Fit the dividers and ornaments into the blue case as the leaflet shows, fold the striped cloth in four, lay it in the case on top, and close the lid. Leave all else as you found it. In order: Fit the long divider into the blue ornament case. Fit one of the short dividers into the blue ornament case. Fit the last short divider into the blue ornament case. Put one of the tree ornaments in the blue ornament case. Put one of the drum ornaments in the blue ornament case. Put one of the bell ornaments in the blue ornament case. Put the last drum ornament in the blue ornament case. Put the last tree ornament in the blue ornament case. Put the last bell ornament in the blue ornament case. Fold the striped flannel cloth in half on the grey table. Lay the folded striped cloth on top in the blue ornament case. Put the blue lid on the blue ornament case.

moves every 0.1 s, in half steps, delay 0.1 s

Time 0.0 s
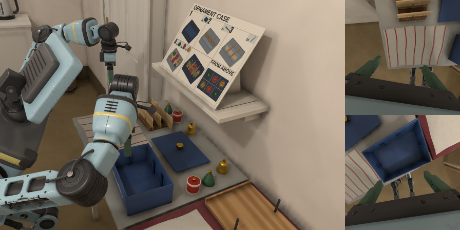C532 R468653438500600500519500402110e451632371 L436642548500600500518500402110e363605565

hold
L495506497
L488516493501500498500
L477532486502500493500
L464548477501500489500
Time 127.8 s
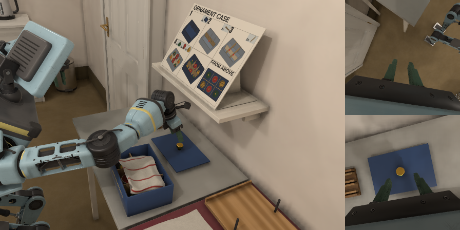C532 R515683495533593517547500412059e453648425 L363671581507600498431504428030e287638599

R505526511500500500488
R510546518
R513556521
R515556516
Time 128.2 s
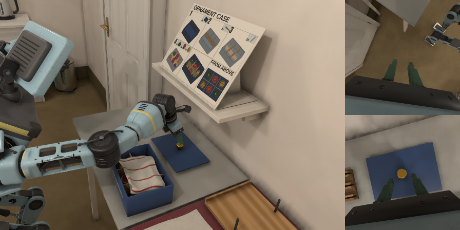C532 R517690498532593517547500412047e452651427 L363671581507600498431504428030e287638599

R516546512
R512538507
R510528505
R505516503
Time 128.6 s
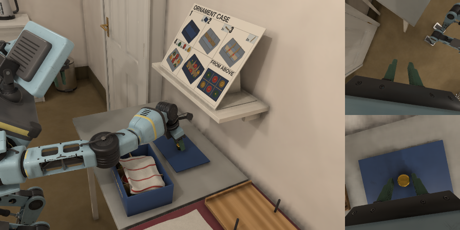C532 R520700500533593517547500412047e452656433 L363671581507600498431504428030e287638599

hold
R500500500
R502500499500500500460
R500500500500500500460
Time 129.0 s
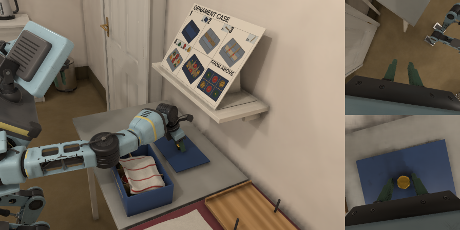C532 R520701500533593517547500412047e451657433 L363671581507600498431504428030e287638599

R500500500500500500460
R500500500500500500468
R500498500
R500492500
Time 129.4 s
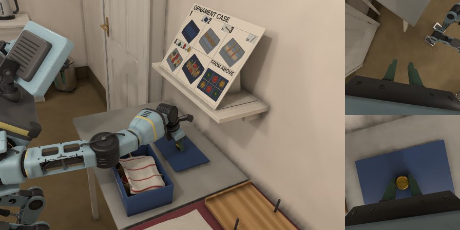C532 R520701500533593517547500412031e451657434 L363671581507600498431504428030e287638599

R500484500
R500478500
R500480500
R500488500
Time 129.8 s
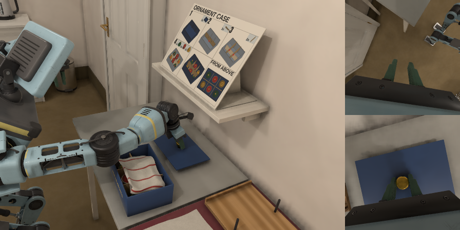C532 R521698500533593517547500412031e451655434 L363671581507600498431504428030e287638599

hold
hold
R495484491502500499500
R490466480
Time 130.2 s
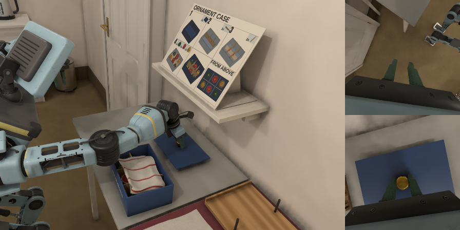C532 R520697500533593517547500412031e451655434 L363671581507600498431504428030e287638599

R485440463502502499500
R479422450502504499500
R472414442502504501500
R467418437501502504500
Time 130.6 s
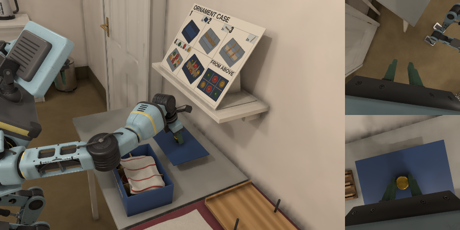C532 R516681490534592518545501411031e453648419 L363671581507600498431504428030e287638599

R458428429499502504500
R450440423500502506500
R441454420500502506500
R436466417500502506500
